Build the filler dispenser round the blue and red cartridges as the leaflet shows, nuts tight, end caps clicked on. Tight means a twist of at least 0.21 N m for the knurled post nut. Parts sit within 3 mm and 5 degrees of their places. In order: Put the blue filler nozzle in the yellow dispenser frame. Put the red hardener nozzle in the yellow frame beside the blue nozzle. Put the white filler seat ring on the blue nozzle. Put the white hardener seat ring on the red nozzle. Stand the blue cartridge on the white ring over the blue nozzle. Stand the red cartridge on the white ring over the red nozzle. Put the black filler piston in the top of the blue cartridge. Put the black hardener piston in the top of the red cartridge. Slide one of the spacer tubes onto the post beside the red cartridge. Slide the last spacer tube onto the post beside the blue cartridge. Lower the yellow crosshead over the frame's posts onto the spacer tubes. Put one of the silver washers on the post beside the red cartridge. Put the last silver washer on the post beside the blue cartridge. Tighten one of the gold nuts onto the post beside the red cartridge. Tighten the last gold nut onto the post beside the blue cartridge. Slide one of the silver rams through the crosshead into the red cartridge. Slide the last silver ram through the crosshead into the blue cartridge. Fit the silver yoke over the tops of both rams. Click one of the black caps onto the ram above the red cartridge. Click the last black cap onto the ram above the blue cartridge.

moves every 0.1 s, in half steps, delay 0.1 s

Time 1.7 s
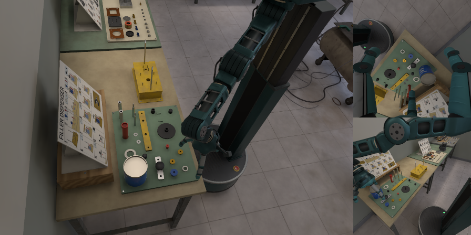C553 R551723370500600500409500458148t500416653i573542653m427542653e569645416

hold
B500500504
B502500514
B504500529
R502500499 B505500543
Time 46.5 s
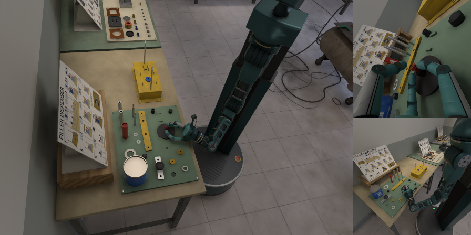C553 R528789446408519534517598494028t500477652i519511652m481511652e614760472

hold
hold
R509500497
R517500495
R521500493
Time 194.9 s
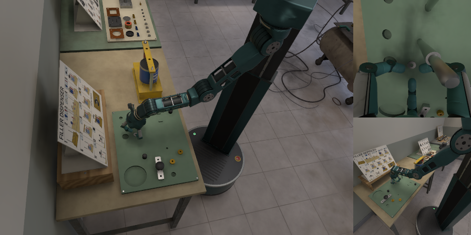C553 R485794438500600500600500491032t500475636i521512636m479512636e564722456

R497522500
R497528500
R499524499
R500520500
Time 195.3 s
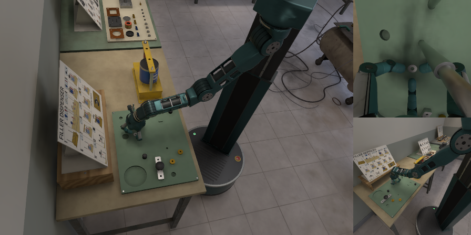C553 R484799438500600500600500491032t500475636i521512636m479512636e562720456

R500514500
R500506500
hold
hold
Rt500503500i498499500m502499500
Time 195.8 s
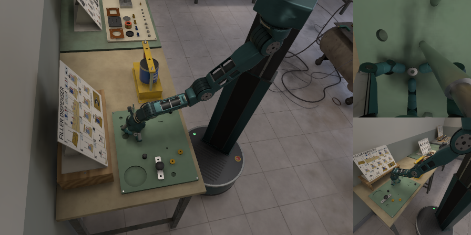C553 R484801438500600500600500491032t500475636i521512636m479512636e561719455

Rt500505500i496498500m504498500
Rt500505500
Rt500504500i496498500m504498500
Rt500503500i496498500m504498500
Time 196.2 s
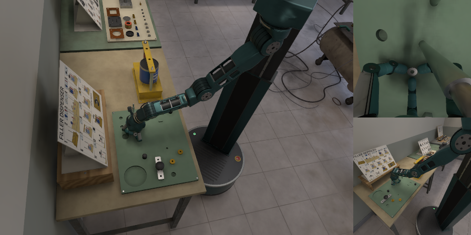C553 R484801438500600500600500491024t500480636i518510636m482510636e561719455

Rt500503500i496498500m504498500
Rt500503500i496498500m504498500
Rt500503500i496498500m504498500
Rt500499500i499500500m500500501
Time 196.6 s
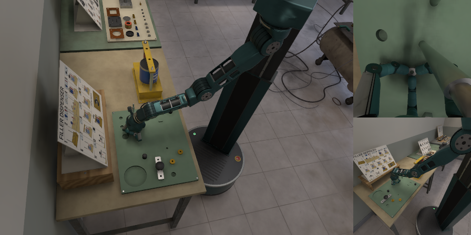C553 R484801438500600500600500491016t500483636i514508636m486508636e561719455

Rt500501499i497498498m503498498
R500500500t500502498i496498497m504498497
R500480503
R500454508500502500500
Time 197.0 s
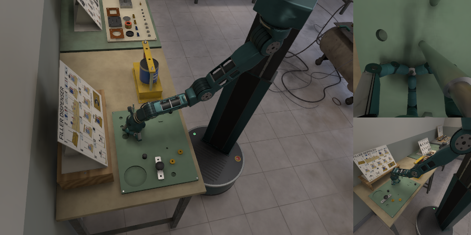C553 R485801438500600500600500491016t500483636i514508636m486508636e561719455

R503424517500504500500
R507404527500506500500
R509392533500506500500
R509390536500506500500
